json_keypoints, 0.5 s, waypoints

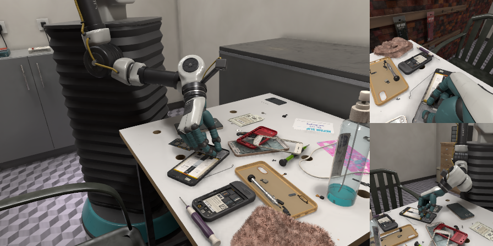R 459 -367 21, 54 -12 -84, -29 -95 -5, 4, tips 15 32 124, 16 58 124, 6 44 74, -10 40 66, -21 39 60. Camera 578 -917 353, -30 86 -42, 95 30 -5
{"arm": {"points": [395.0, -353.0, 121.0, 462.9, -355.8, 21.4, 455.8, -379.0, 20.1], "thumb": [15.3, 31.7, 124.3], "index": [16.1, 58.2, 124.1], "middle": [6.3, 43.9, 74.5], "ring": [-9.7, 40.3, 66.3], "little": [-21.4, 38.7, 59.5]}}

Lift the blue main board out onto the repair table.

{"arm": {"points": [392.9, -359.3, 119.7, 461.2, -360.0, 20.0, 452.9, -387.1, 18.5], "thumb": [15.4, 30.8, 124.4], "index": [14.0, 66.1, 126.7], "middle": [6.2, 43.9, 74.5], "ring": [-9.8, 40.6, 65.4], "little": [-21.3, 38.6, 59.6]}}
